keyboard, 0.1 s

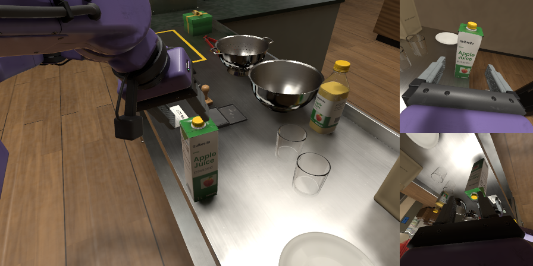R -31 257 359, 32 87 38, -94 31 9, 50. L -59 396 572, 36 29 -88, -93 0 -38, 94. Camera 578, -2 64 77, 100 3 0

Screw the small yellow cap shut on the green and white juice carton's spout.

esc
